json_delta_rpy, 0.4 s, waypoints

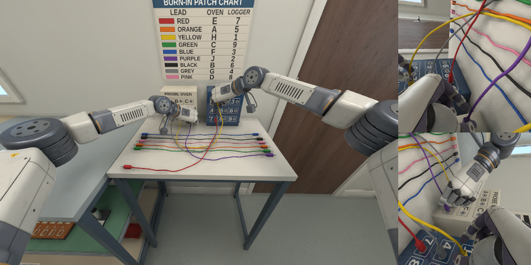R 742 -87 150, 71 3 -71, -4 100 0, 8, tips 15 31 124, 16 63 125, 6 44 72, -10 41 62, -22 40 57. L 744 41 51, 71 -5 -70, 7 100 0, 7, tips 16 -30 125, 15 -63 125, 7 -41 71, -10 -40 62, -21 -39 57. Base. Head 0 34. Camera 138 0 400, 83 0 -56, 0 -100 0

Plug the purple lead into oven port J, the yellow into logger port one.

{"right": {"position": {"x": 0.0, "y": 0.1, "z": -0.2}, "grip": 0.02, "thumb": {"thumb_x": -0.5, "thumb_y": 4.0, "thumb_z": 0.0}, "index": {"index_x": 0.0, "index_y": -5.8, "index_z": 0.1}, "middle": {"middle_x": -0.2, "middle_y": -0.2, "middle_z": 2.5}, "ring": {"ring_x": 0.0, "ring_y": -0.1, "ring_z": 3.8}, "little": {"little_x": 0.7, "little_y": -0.7, "little_z": 2.0}}, "left": {"position": {"x": -0.1, "y": -0.3, "z": 0.1}, "rotation": {"roll": 0.0, "pitch": 0.1, "yaw": -0.2}, "grip": 0.00, "thumb": {"thumb_x": 0.0, "thumb_y": -9.6, "thumb_z": -0.9}, "index": {"index_x": 1.2, "index_y": 9.2, "index_z": -0.8}, "middle": {"middle_x": -1.0, "middle_y": -2.2, "middle_z": 3.6}, "ring": {"ring_x": 0.0, "ring_y": -0.1, "ring_z": 3.6}, "little": {"little_x": 0.7, "little_y": -0.1, "little_z": 1.6}}, "head": {"pan": -0.1, "tilt": 0.0}}
